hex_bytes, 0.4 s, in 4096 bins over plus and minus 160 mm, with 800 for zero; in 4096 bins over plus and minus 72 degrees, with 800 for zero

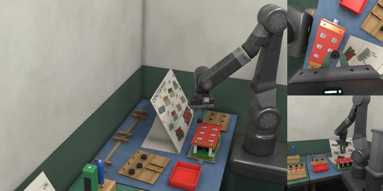R 272 827 1464, 0 100 0, -99 -1 -15, 26. Base. Camera 1766, 1 43 90, 100 -2 0

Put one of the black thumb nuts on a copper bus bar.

5D74047E880080A4E1FFF800800800
